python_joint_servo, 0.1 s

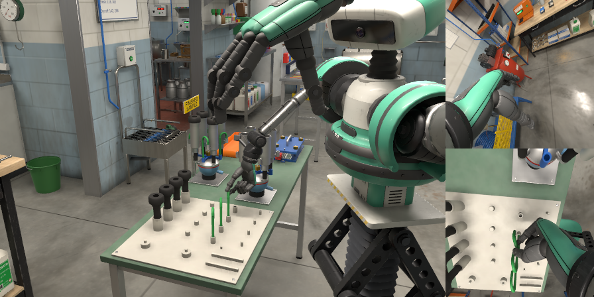R joints 86 106 -127 113 71 -32 164, 307 -465 119, 74 34 -58, -47 -35 -81, 1, tips 15 34 125, 16 55 126, 6 44 74, -10 40 66, -22 39 59. L joints 16 114 20 89 112 -87 7, 382 458 669, 0 1 -100, -100 0 0, 96, tips 15 12 123, 21 -106 124, 4 -106 125, -13 -107 122, -28 -104 102. Torso joints 386. Base. Camera 486 902 780, -11 -94 -34, -99 11 -1
right.servo_j([1.493, 1.846, -2.223, 1.968, 1.236, -0.567, 2.869])
right.gripper.move(0.001)
right.move_thumb(0.015, 0.034, 0.125)
right.move_index(0.016, 0.055, 0.126)
right.move_middle(0.006, 0.044, 0.074)
right.move_ring(-0.010, 0.040, 0.066)
right.move_little(-0.022, 0.039, 0.059)
left.servo_j([0.271, 1.986, 0.351, 1.550, 1.951, -1.513, 0.116])
left.gripper.move(0.096)
left.move_thumb(0.015, 0.012, 0.123)
left.move_index(0.021, -0.106, 0.124)
left.move_middle(0.004, -0.106, 0.125)
left.move_ring(-0.013, -0.107, 0.122)
left.move_little(-0.028, -0.104, 0.102)
torso.move(0.386)
base.move(0.000, 0.000, 0.000)

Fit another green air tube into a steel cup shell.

right.servo_j([1.492, 1.871, -2.195, 1.990, 1.245, -0.596, 2.854])
right.gripper.move(0.000)
right.move_thumb(0.016, 0.043, 0.123)
right.move_index(0.017, 0.053, 0.124)
right.move_middle(0.006, 0.044, 0.071)
right.move_ring(-0.010, 0.040, 0.063)
right.move_little(-0.021, 0.039, 0.057)
left.servo_j([0.273, 1.984, 0.351, 1.550, 1.950, -1.514, 0.116])
